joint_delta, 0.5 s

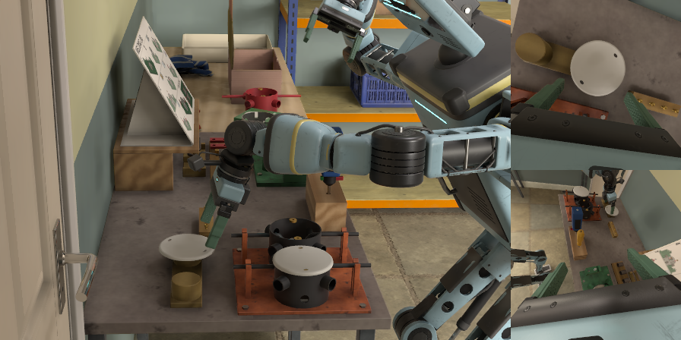R joints 65 80 23 134 -55 86 -24, 324 -281 1171, 46 61 -64, 89 -24 40, 110. L joints 125 22 -98 70 -99 70 46, 695 134 902, 36 -3 -93, -8 -100 0, 110. Torso joints 365. Camera 950 1637 1630, -21 -91 -37, -98 22 2

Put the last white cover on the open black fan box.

L491496498491496493495500
